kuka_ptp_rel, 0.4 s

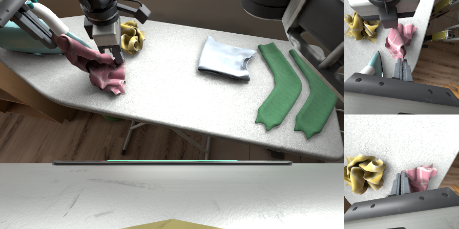R joints 89 -14 -98 61 -87 80 -24, 430 147 924, 1 3 -100, -99 -15 -1, 2. L joints 104 69 -102 108 111 -82 -64, 397 271 1007, -5 -29 -96, -98 20 0, 2. Torso joints 425. Base. Head 0 66. Camera 100 0 1274, 41 0 -91, 0 -100 0

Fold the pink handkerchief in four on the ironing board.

R: PTP_REL {A1 3.85, A2 7.85, A3 2.24, A4 12.50, A5 1.71, A6 1.88, A7 8.14}
R: GRIP(0.0)
L: PTP_REL {A1 1.69, A2 -2.75, A3 0.77, A4 1.02, A5 -1.23, A6 -2.21, A7 4.00}
L: GRIP(1.6)
